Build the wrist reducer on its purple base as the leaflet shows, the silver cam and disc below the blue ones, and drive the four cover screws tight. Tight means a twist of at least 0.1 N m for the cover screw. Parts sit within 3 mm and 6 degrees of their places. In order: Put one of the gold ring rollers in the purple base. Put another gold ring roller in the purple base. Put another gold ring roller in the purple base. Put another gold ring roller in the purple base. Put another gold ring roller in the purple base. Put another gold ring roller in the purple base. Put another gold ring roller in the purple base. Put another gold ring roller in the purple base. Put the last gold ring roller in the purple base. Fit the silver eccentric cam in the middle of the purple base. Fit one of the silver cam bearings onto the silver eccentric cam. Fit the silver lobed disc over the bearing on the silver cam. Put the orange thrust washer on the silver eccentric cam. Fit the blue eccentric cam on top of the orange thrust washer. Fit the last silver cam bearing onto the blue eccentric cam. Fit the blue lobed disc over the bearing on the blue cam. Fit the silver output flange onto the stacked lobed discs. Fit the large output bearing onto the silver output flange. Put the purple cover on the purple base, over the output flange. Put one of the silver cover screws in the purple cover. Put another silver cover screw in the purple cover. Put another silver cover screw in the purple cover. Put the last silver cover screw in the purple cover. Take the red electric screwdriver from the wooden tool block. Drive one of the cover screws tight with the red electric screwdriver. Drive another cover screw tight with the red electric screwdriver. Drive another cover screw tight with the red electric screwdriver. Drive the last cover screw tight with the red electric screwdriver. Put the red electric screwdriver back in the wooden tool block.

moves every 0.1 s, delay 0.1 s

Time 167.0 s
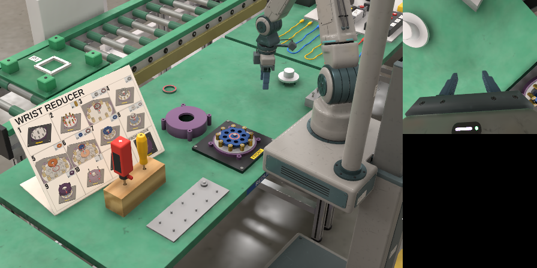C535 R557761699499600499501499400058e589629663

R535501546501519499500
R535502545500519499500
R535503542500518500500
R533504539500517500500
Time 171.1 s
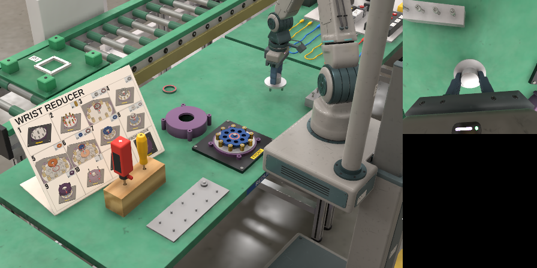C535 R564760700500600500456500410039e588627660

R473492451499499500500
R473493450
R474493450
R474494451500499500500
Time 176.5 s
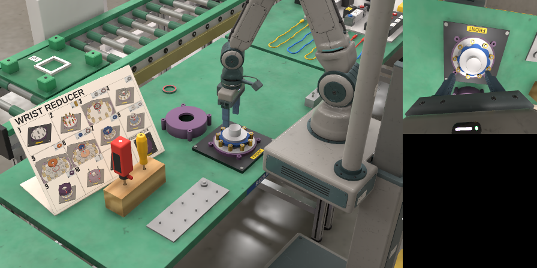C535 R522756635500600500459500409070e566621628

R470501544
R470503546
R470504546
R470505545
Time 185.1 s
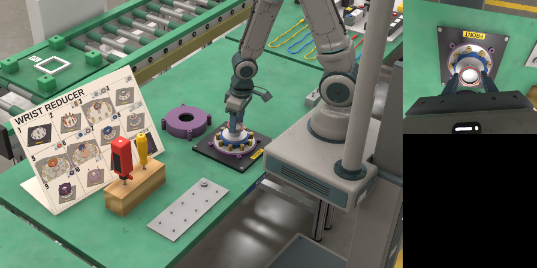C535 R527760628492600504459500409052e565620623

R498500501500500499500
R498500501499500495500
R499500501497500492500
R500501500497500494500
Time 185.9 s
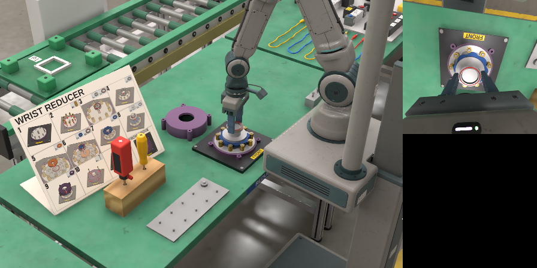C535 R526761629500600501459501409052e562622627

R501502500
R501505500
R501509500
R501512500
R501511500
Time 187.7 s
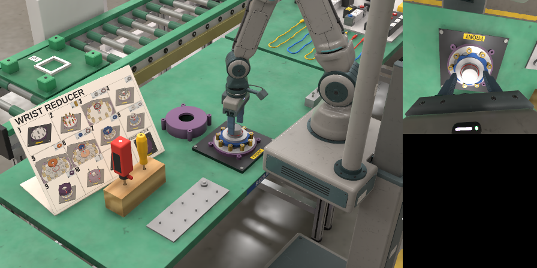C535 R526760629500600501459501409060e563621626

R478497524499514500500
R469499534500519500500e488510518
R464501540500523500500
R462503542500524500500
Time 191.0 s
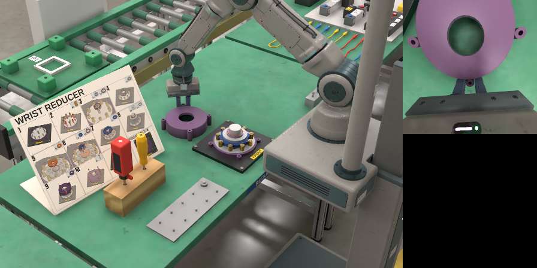C535 R482779677499600500402500482019e533654650

hold
hold
R500500499500500500481
hold
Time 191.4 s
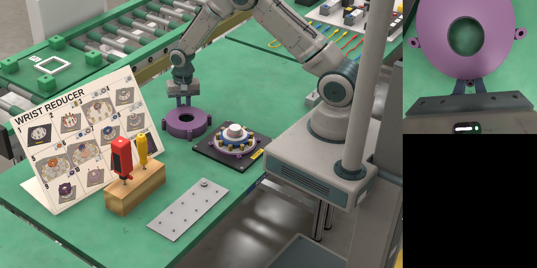C535 R482779676500600500402500482019e533654650

hold
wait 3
R500498499
R500496499
R501493499
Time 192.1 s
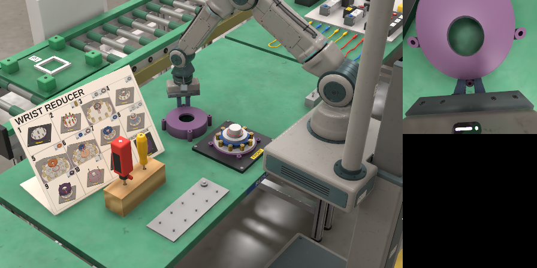C535 R482779676500600500402500482016e533654650

R502490499
R503486498
R505484497
R507481494
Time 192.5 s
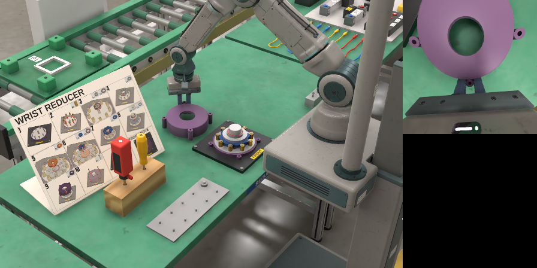C535 R483775676499600501402500482016e534651648

R510479493
R513477491498500499500
R516477489
R519477487498501500500
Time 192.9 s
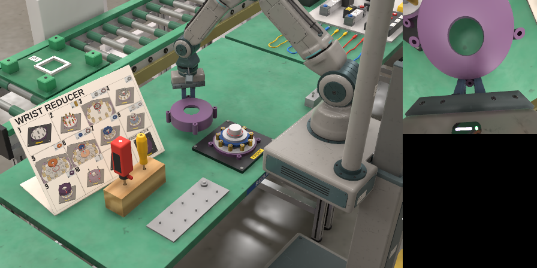C535 R488767672500600501402500481016e539644645

R522477485498501500500
R525477483
R527478481497500499500
R529479480
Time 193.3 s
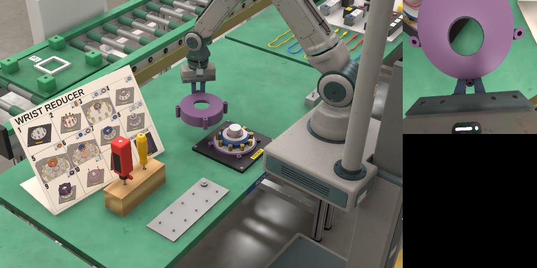C535 R497758666499600500402499482016e548635640

R530482480498501499500
R530486480498501499500
R529489480
R527493482497501499500
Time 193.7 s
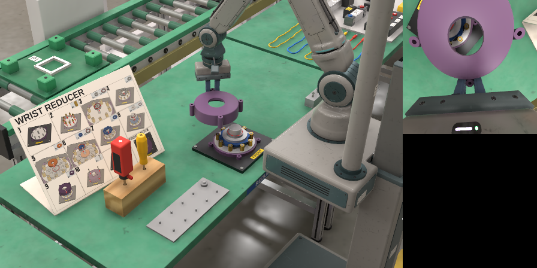C535 R509752658500600499401500483016e558626634

R525496483
R522501485
R519504487
R514507490498500499500
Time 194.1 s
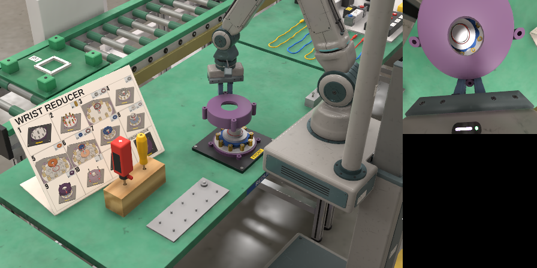C535 R519751651500600498401500484016e565622631

R510509493
R506510496497500500500
R504508497
R502505498
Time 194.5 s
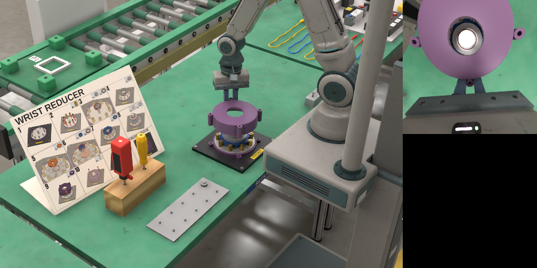C535 R523756649501600496401500484016e565622631

R501503499
hold
R500500500
hold
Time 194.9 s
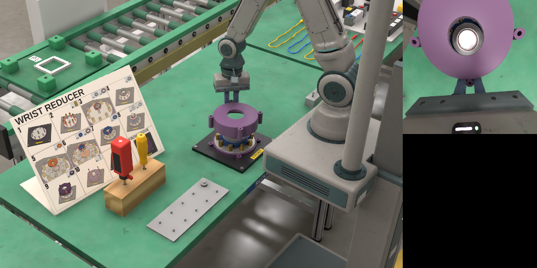C535 R523757649501600496401500484016e563623632

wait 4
R500499500
R500501500
R501504500
R501506500e495504506
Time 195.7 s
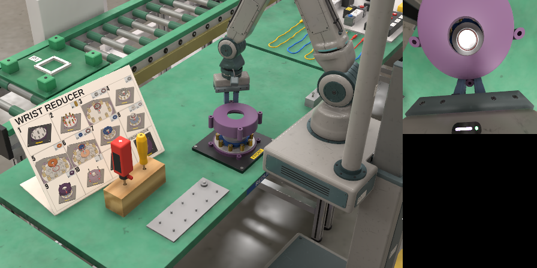C535 R523758649500600496401500484016e563623632

R501508500499500499500e493505506
R500510500e491506507
R500511500e491507507
R500512499499500500500e491507507
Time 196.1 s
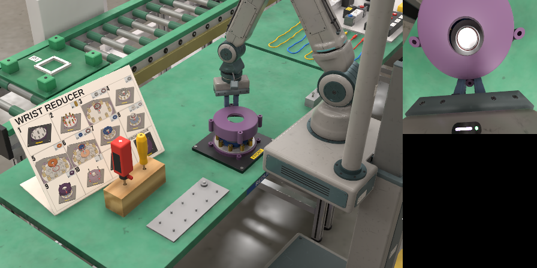C535 R523762649501600496401501484016e559625634

R500512499e491507507
R500511499e492507508
R500509500e494506508
R501507500e495505507
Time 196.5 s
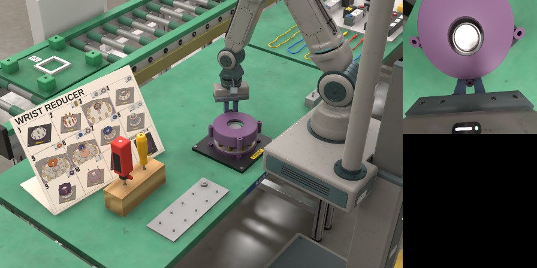C535 R523767649501600497401500484016e555628636

R500504500e497504505
R500502499e499502504
Re501501503
R501499499
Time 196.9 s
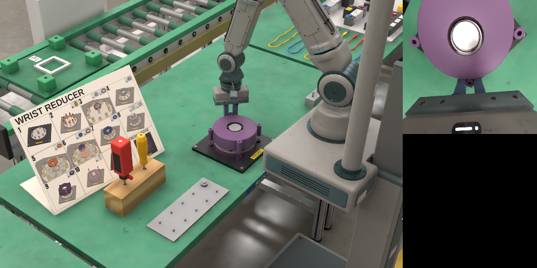C535 R523770649501600497401500484016e553630637

hold
hold
hold
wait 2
R500499500502500500500
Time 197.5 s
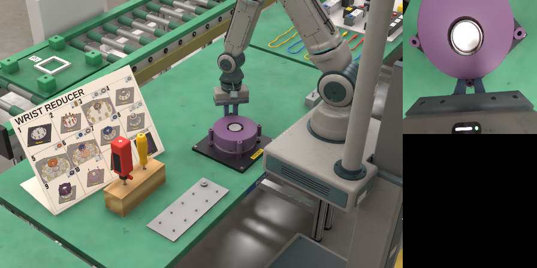C535 R523770649501600497401500484016e553630637

R500499500504500501500
R500499499503500501500
R501500499
R501500501
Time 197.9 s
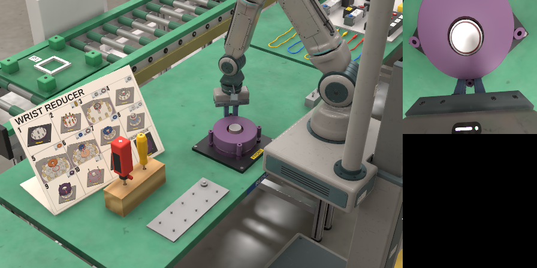C535 R523770649500600502401500484016e551630634

R500499501
hold
R500499500
R500501500497500500500
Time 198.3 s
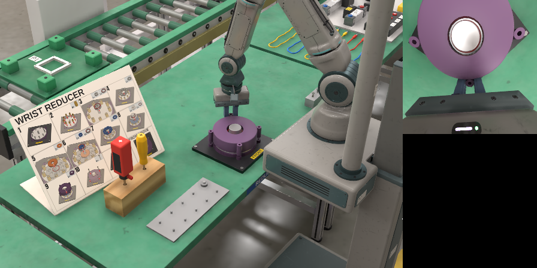C535 R523771649500600502401500484016e551630634

R500503499496500499500
R501503499495500499500
R501504499496500500500
hold
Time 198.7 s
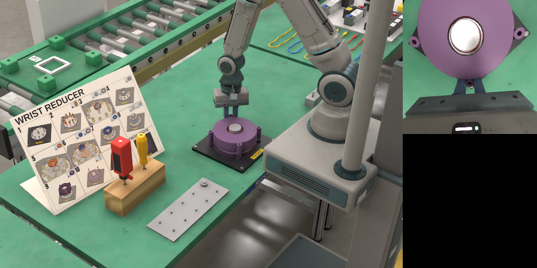C535 R523772649501600497401500484016e551631637

hold
hold
hold
hold
R500499500
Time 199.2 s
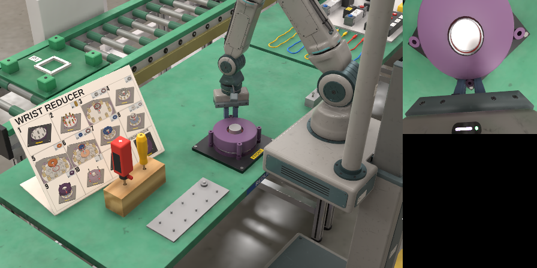C535 R523772649500600496401500484016e551632640

R499497500500499500500
R499495500
R500493500e505496498
R500493499e506496499
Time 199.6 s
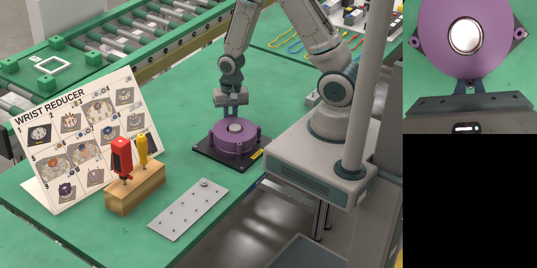C535 R523772649500600497401500483016e552631639

R500494499e505497501
Re504499502
Re502500503
Re502500503
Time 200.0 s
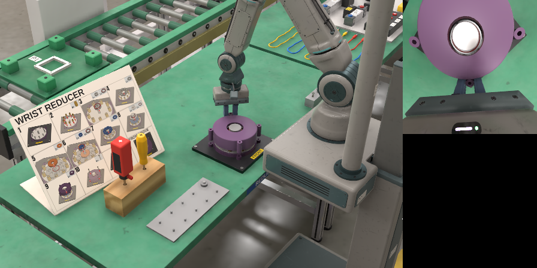C535 R523770649500600497401500483016e553630638

Re502500503
Re502500502
Re502500502
Re502500503
Re502500503
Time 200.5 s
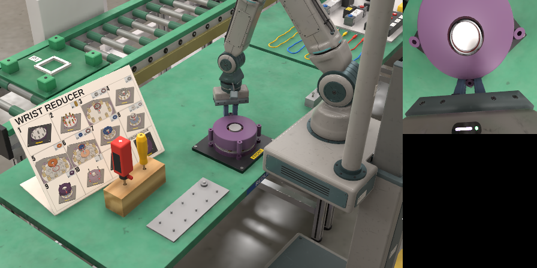C535 R523770649500600497401500483016e553630638

Re502500503
Re502500502
Re502500502
Re502500502
Re501500503
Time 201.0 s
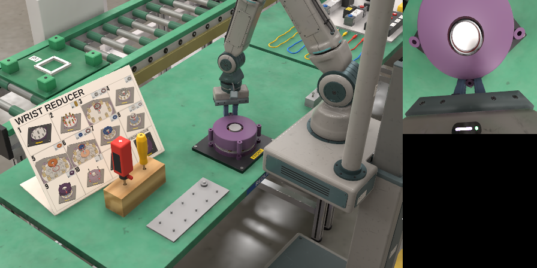C535 R523770649500600497401500483016e553630638

Re501500503
R501498500500500500500e501500501
R501498500503500500500e499499492
R502498499505501500500e497498485
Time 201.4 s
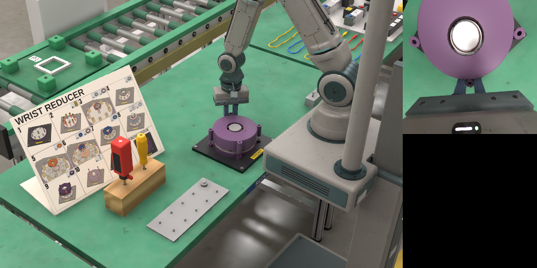C535 R523770649500600498401500483016e553630637

R502499498
R501500499500500500500
R500500502
hold
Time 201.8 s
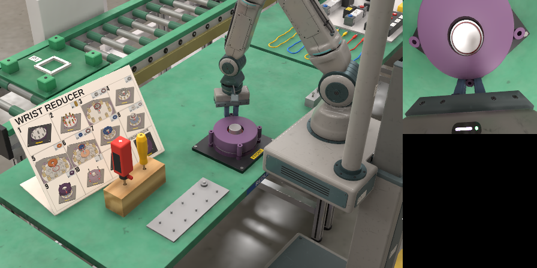C535 R524770649500600503401500484016e551630633

R500499501499500500500
hold
R500501500497500500500
R500503499496500500500
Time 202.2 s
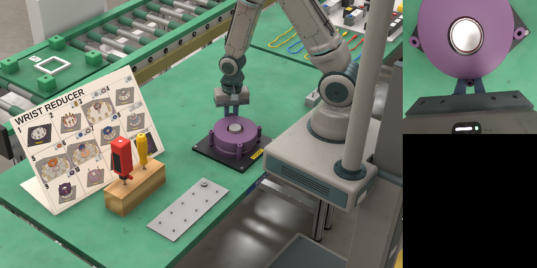C535 R523771650500600503401500484016e551630633

R500504499495500499500
R501504499
R500502499498500500500
hold
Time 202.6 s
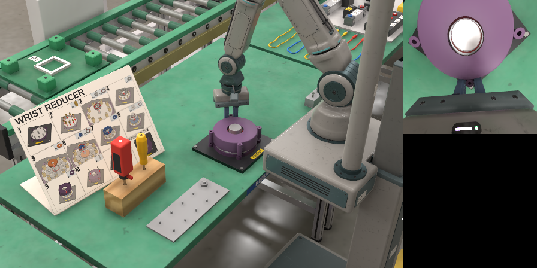C535 R523772649500600497401500484016e551631639

hold
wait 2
R500499500
R500498500500500499500
R500495499
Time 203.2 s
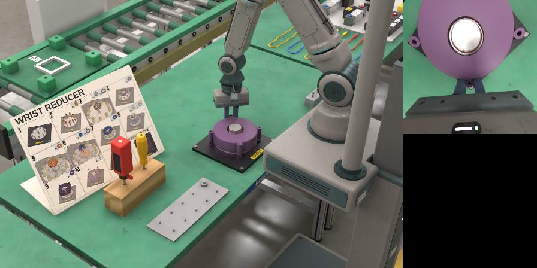C535 R523772649500600497401500484016e552631639

R499494499499500500500
R500493499
R500495500
hold
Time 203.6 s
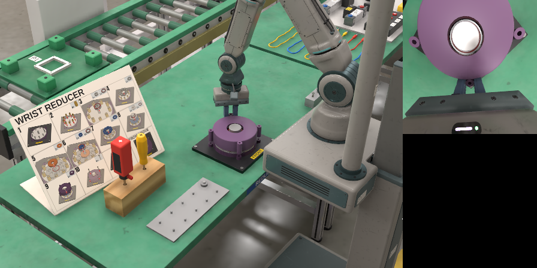C535 R523770649500600497401500484016e553630638

R500498499
hold
hold
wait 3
R501498500502501500500
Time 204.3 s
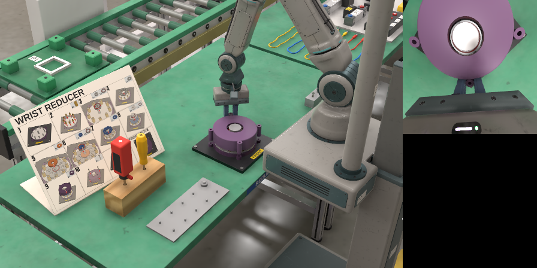C535 R523770649500600497401500484016e553630638

R501497499506501501500
R501498498
R501499499501500500500
R500500503
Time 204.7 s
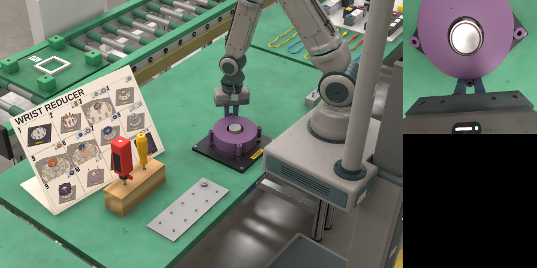C535 R523770649499600504401500484016e551629632

R500500503
hold
R500499501
R500501500498500500500
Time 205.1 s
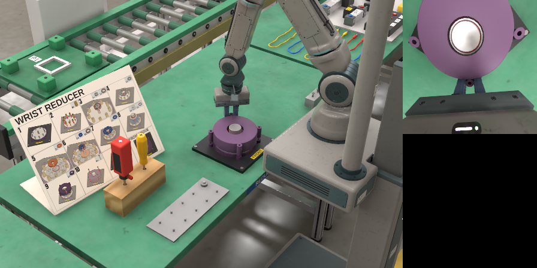C535 R523770650499600504401500484016e551630633

R500503499496500499500
R500504499496500499500
R500504499497500500500
R500502499498500500500
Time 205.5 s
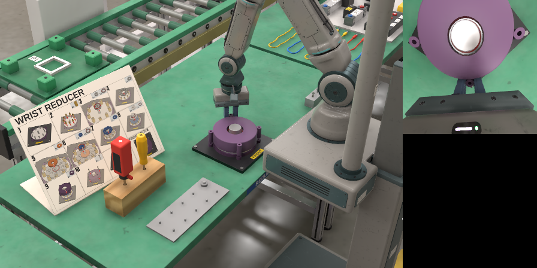C535 R523771649500600499401500484016e551631636

R501501500
hold
hold
R500500500
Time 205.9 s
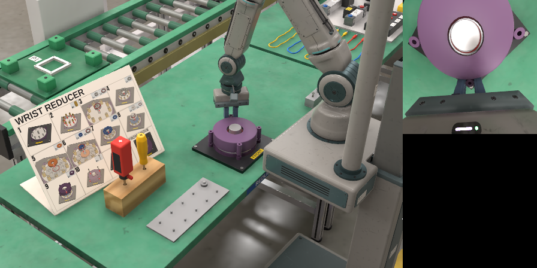C535 R523772649500600497401500484016e551631638

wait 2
R501499499500500500500
R501497499499500500500
R501496499500500500500
R500496499502500500500
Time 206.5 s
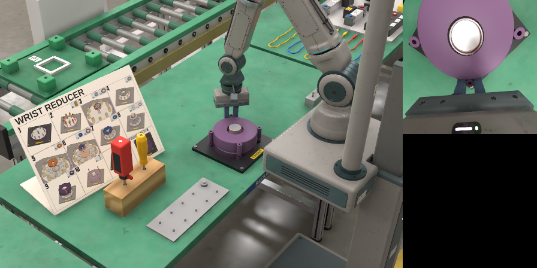C535 R524772649500600497401500484016e552631638

R500497499502500500500
R500497500502500500500
hold
hold
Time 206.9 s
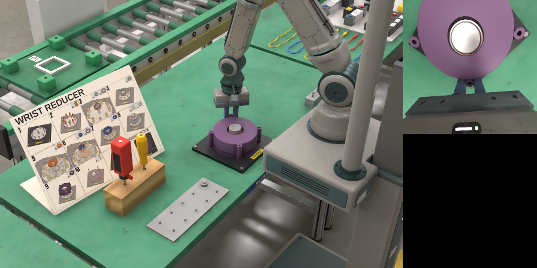C535 R523771649500600502401500484016e551630634

R500499501
R500500501
R500501500498500500500
R500503499497500500500
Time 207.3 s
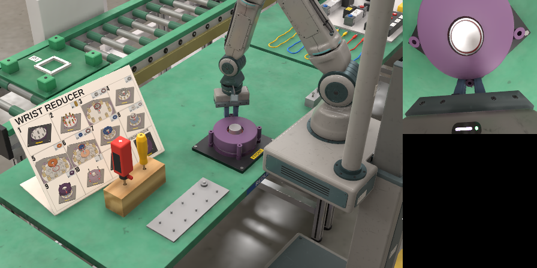C535 R523771649500600502401500484016e551630634

R500504498496500499500
R500504499496500499500
R500502499
hold
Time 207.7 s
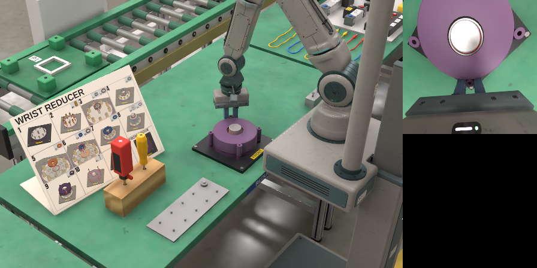C535 R523773649501600497401500484016e551632638

hold
hold
hold
R501501500
R501502500
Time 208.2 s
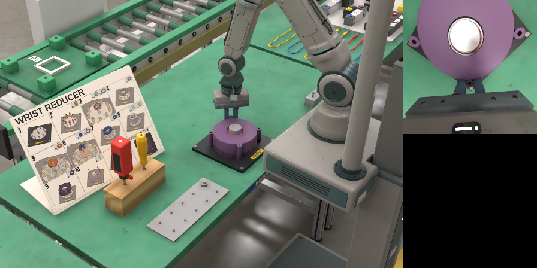C535 R523773649501600497401500484016e551632639

hold
hold
hold
R501502500500500499510
hold
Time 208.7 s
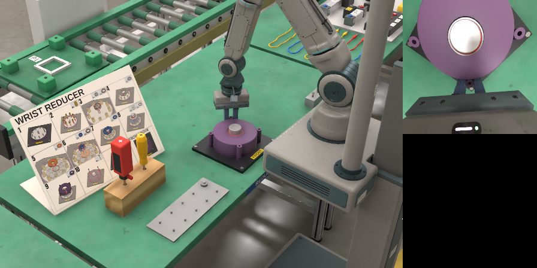C535 R523774649500600497401500484016e550632639

hold
R499500500500500500500
R500497500
R500493500
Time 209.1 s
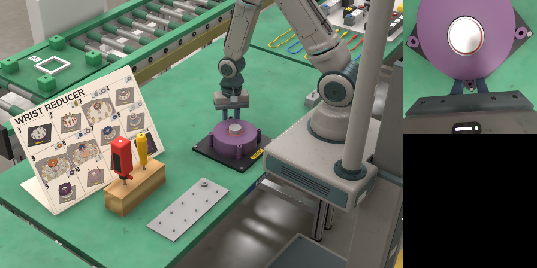C535 R523774649500600497401500484026e550633639

R500487500
R500481500e517488495
R500477500
R501477500
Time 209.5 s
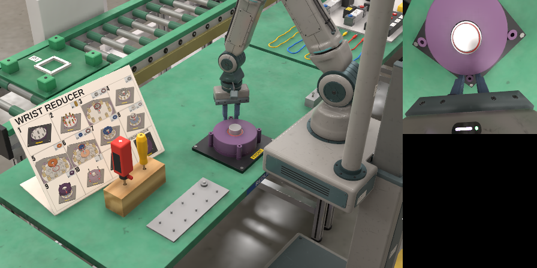C535 R523768649500600497401500484026e554629637

R503481503500500500497
R507488508
R516492517
R527494527
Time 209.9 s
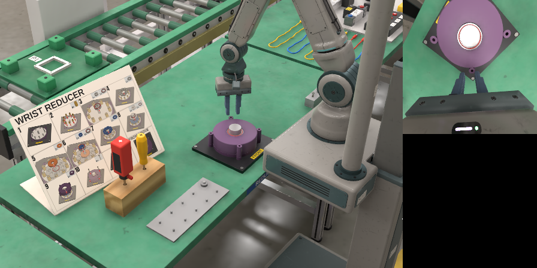C535 R526761651500600497401500484023e561625635

R536495534
R542496536501500500500
R544498535
R546498533
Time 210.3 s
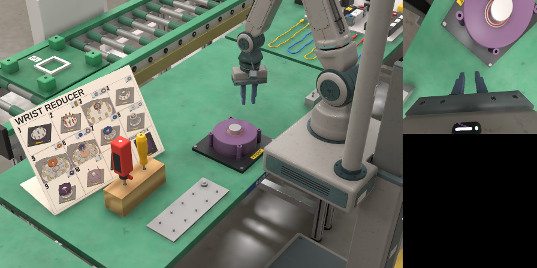C535 R541759665500600498401500484023e570623640

R548499531
R549500530501500500500
R550500527
R551501524
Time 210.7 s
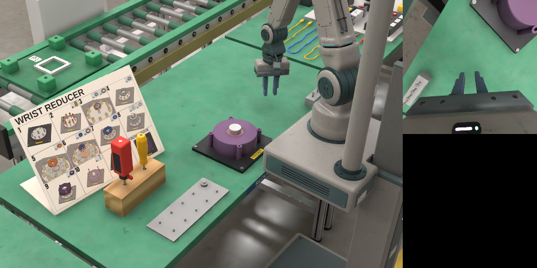C535 R561759678500600499401500484023e581622646

R552502522501500500500
R553503520
R553504517
R552505514501501500500
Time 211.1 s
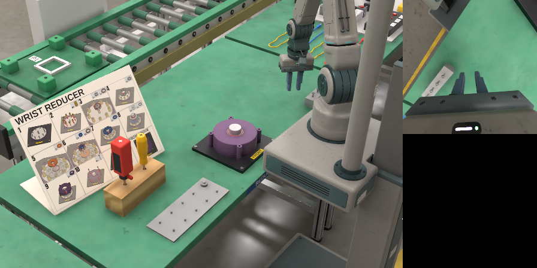C535 R582760687500600500401499484023e592622651

R543506510
R530506506
R516505503
R507502501
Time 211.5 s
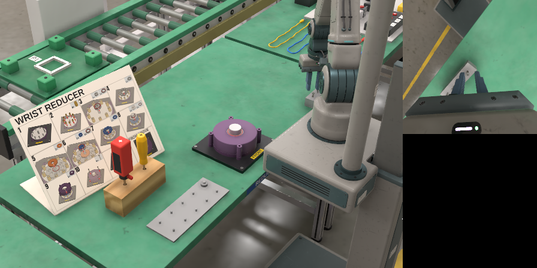C535 R598762691499600500401499485023e601623655

hold
R500500500
hold
hold
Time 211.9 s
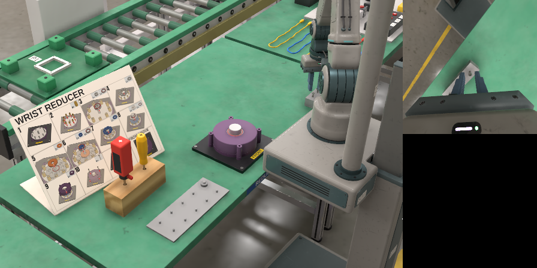C535 R599763691500600500401500485023e602624656

hold
R500502501
R499504503
R499507504
R500509504
